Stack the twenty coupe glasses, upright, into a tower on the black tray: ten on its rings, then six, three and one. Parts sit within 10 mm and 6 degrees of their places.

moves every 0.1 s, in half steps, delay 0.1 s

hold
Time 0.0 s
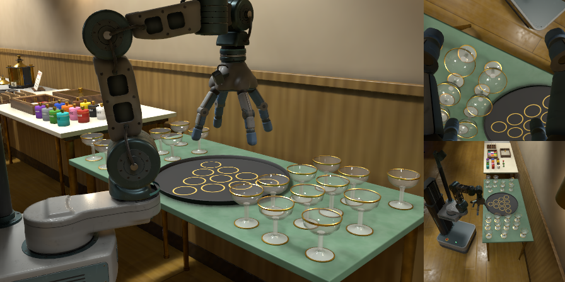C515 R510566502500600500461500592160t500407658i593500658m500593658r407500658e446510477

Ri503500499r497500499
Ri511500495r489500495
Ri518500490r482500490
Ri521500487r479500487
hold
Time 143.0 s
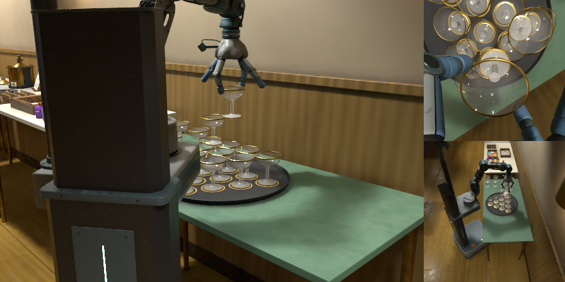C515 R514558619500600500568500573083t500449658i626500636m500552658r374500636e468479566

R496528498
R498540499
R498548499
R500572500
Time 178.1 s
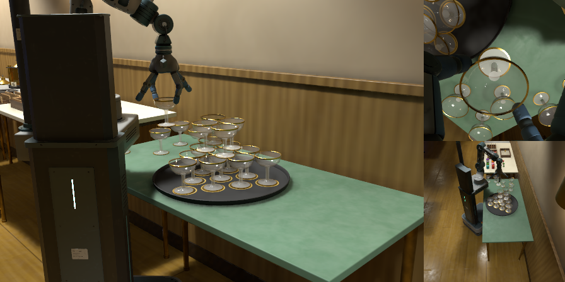C515 R460568647500600500428500569083t500448657i626500636m500550658r374500636e396473634

R580440449498536499500
R582446450498538499500
R583456448500538500500
R584472447500538500500
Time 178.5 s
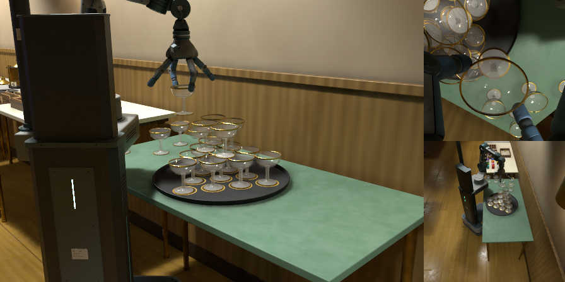C515 R477557636500600500449500586083t500448657i626500636m500550658r374500636e407473636

R583486448500538500500
R583496448500538500500
R583498448501538498500
R584500447499538497500
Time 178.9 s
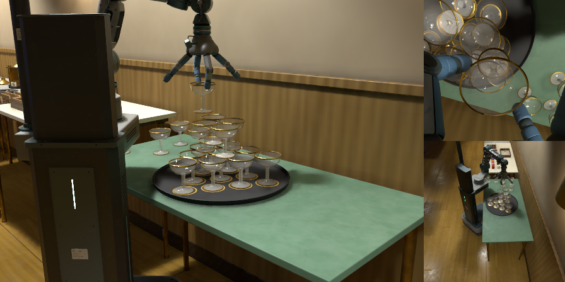C515 R495555625499600500476500597083t500448657i626500636m500550658r374500636e425476635

R584500447498538499500
R583500448500538500500
R583500448501538498500
R584502447499534497500
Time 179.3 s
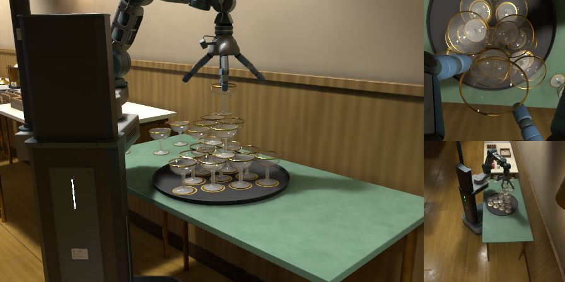C515 R512555614499600500504500600083t500448657i626500636m500550658r374500636e443480631

R581504448499528497500
R572510454501518498500
R556512465501510498500
R536510476
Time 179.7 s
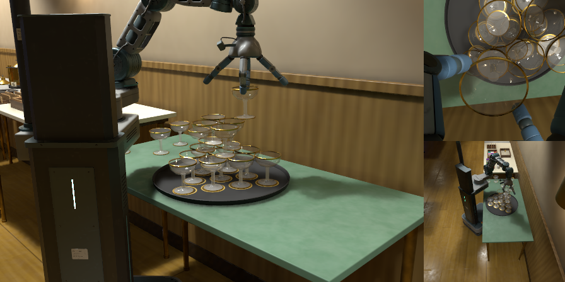C515 R527557604499600500519500598083t500448657i626500636m500550658r374500636e459485625

R521506487
R509502495
R503500499
hold
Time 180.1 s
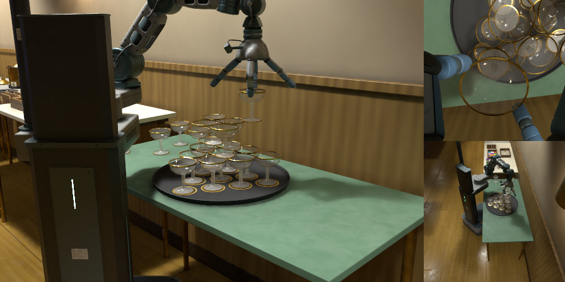C515 R530558602500600500519500598083t500448657i626500636m500550658r374500636e462486624

hold
R500514500
R501530503
R501542503e506516502
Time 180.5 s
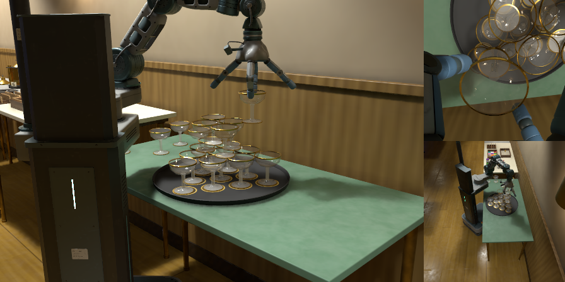C515 R530561602500600500519500598083t500448657i626500636m500550658r374500636e462487624

R500550500e506520496
R500572500
R500590500
R500582500
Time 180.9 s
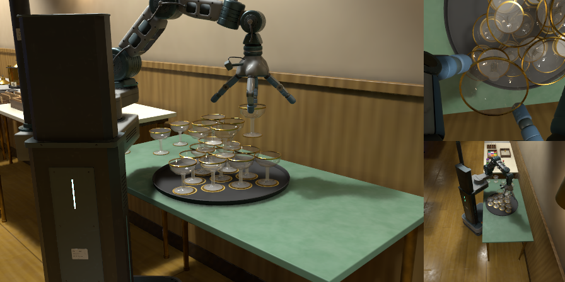C515 R531576602500600500519500598083t500448657i626500636m500550658r374500636e464492623

R498558499
R498534499
R499522502
R499512502
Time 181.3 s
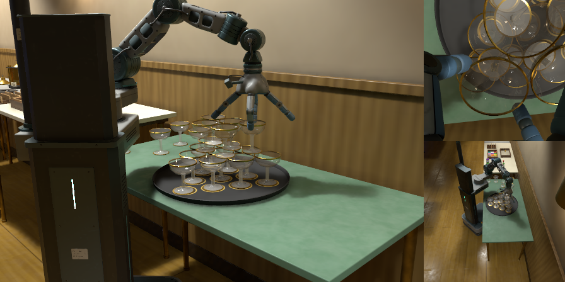C515 R530585602500600500519500598083t500448657i626500636m500550658r374500636e466494622

R500508500
hold
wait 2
Rt500487500m500508500
hold
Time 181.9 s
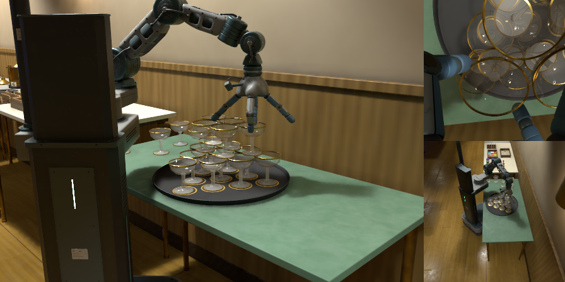C515 R530586602500600500519500598083t500448657i626500636m500550658r374500636e466495622

Rt500487500m500508500
Rt500495500m500508500
Rt500501500
Rt500503500
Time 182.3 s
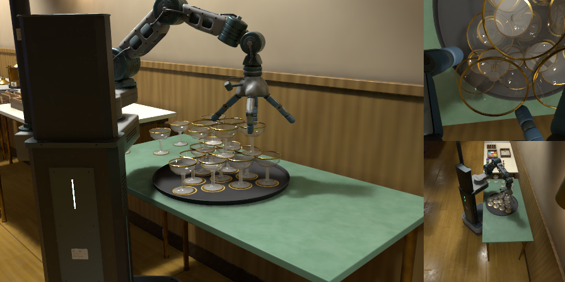C515 R530586602500600500519500598106t500434657i626500636m500560658r374500636e466495622

Rt500503500m500501499
hold
hold
hold
R500488500
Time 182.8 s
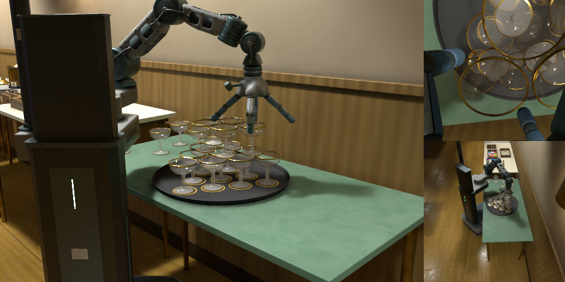C515 R530586602500600500519500598105t500438657i626500636m500561657r374500636e466495622

R497472501
R492456509
R480450522
R460462542500496500500
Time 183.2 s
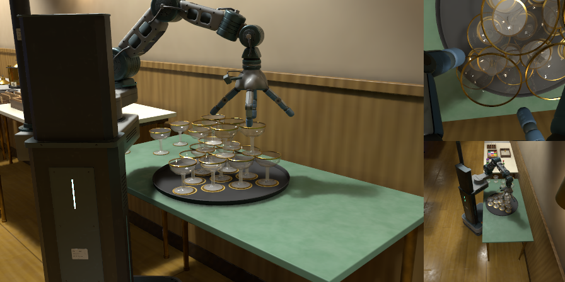C515 R529578605501600500519500598105t500438657i626500636m500561657r374500636e462491624

R441480562499492502500
R428492576499486502500
R425498579500482500500
R425500579502478501500
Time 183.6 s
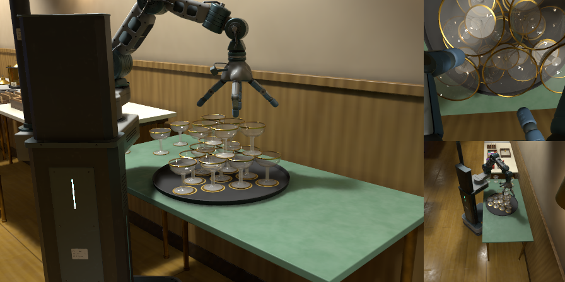C515 R515576619501600500510500600105t500438657i626500636m500561657r374500636e448485631

R424500581501478503500
R424500581499478502500
R424500581500478500500
R422500580500476500500
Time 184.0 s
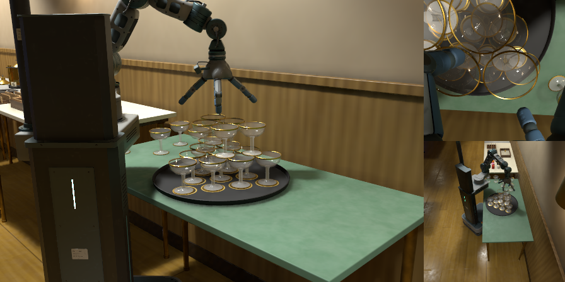C515 R499576636501600500493500600105t500438657i626500636m500561657r374500636e433480637

R424502581499476502500
R424504581501478503500
R427508580501478503500
R428520578500478500500
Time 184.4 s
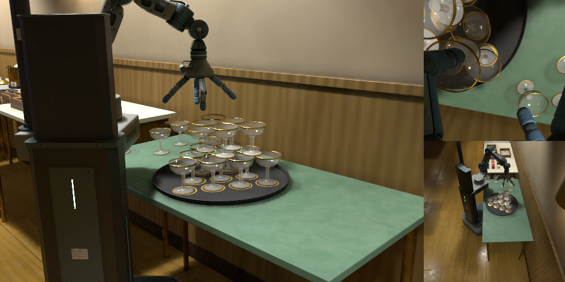C515 R483577653500600500477500597105t500438657i626500636m500561657r374500636e420478641

R428534576500478500500e461504514
R429540574502480501500e470510513
R430542572501480503500
R432544573500480500500
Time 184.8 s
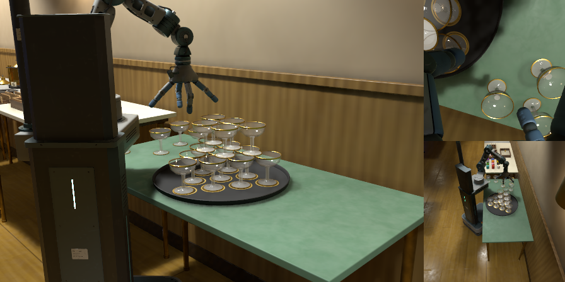C515 R468585669500600500462500593105t500438657i626500636m500561657r374500636e413479645

R431546575500480500500
R429544574502480501500
R433544571502482501500
R437542567500486500500
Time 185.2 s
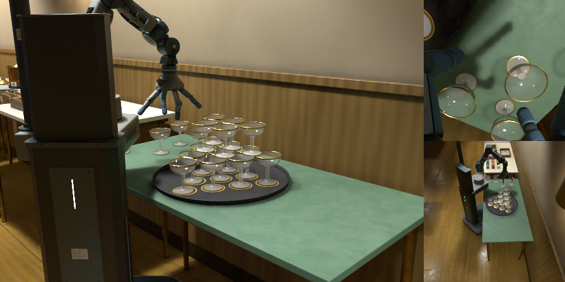C515 R453594685500600500449500586105t500438657i626500636m500561657r374500636e410482651

R444536561500490500500
R457526545
R475516528
R488506512
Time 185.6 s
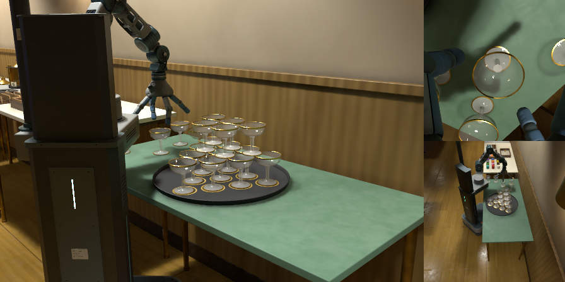C515 R444600694500600499446501584105t500438657i626500636m500561657r374500636e408485657

hold
hold
hold
hold
R502520501
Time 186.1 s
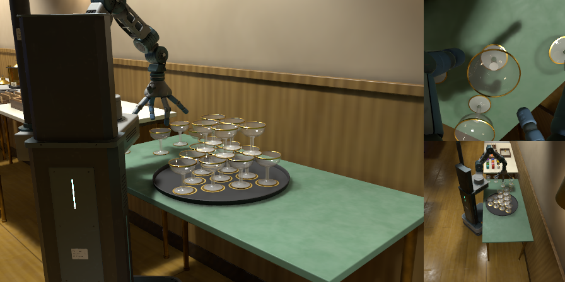C515 R443600695500600500446500584105t500438657i626500636m500561657r374500636e408485657

R502538501
R500546500
R500542500
R498532499
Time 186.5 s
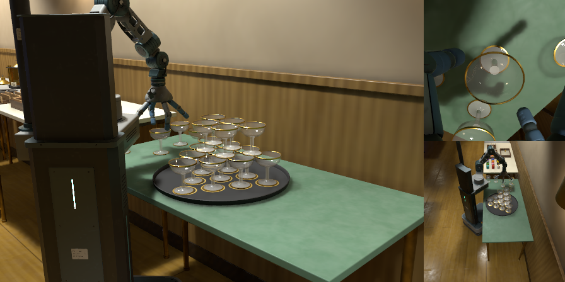C515 R443608695500600499446500584105t500438657i626500636m500561657r374500636e412489661

R500520500
R500510500
hold
hold
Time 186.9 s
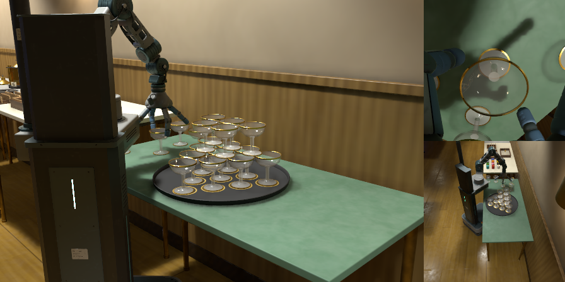C515 R443612695500600500446500584105t500438657i626500636m500561657r374500636e413490662

hold
Rt500511500m500492500
hold
Rm500493500
Rm500494500
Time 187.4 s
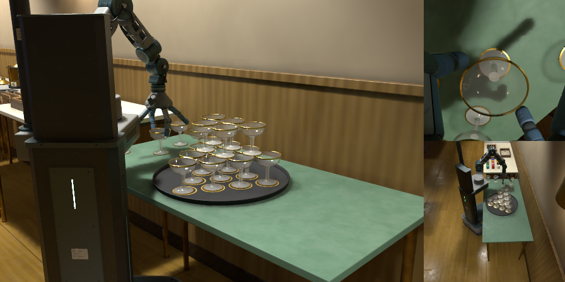C515 R443612695500600500446500584089t500447657i626500636m500555657r374500636e413490662

Rt500502500m500494500
Rt500503500m500494500
Rt500503501m500494500
Rt500504501m500494500
Rm500493499
Rt500504499m500492499
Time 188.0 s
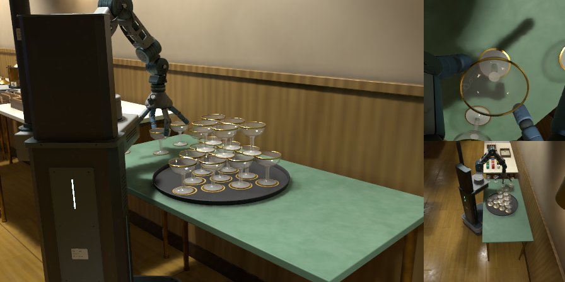C515 R443612695500600500446500584083t500449658i626500636m500551658r374500636e413490662

Rt500504498
Rt500503498
R500498500
R501490498
R502478496
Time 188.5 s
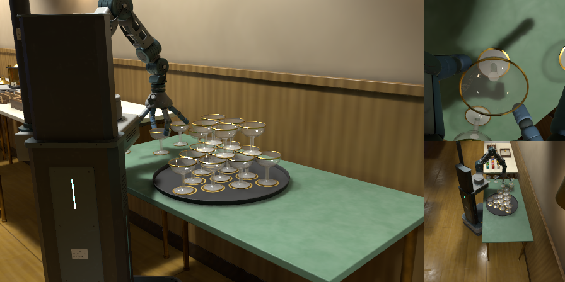C515 R443611695500600500446500584083t500448657i626500636m500550658r374500636e413490662

R505458489e478482471
R507440479e473474460
R516430457e479464452
R527432436500498500500
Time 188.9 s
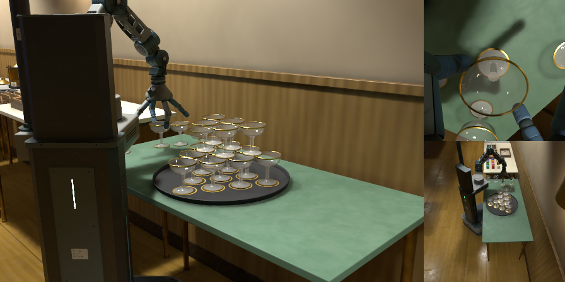C515 R445600690500600500446500584083t500448657i626500636m500550658r374500636e408484654

R534436421
R532440414
R532442414
R535444413500498500500
